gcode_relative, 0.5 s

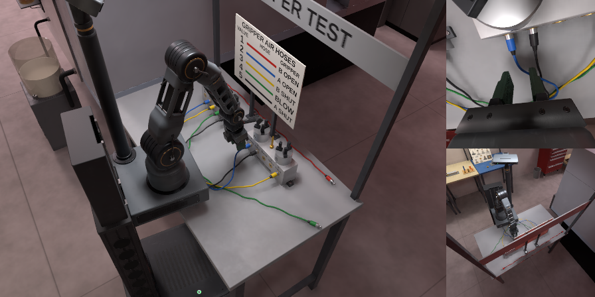R 377 65 109, 18 2 -98, 12 -99 0, 32. Base. Camera -90 -847 1227, 27 61 -75, 91 -41 0

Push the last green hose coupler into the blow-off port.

G91 G1 X6.5 Y-111.0 Z11.8 A-0.1 B-0.2 C-11.0 S31.6
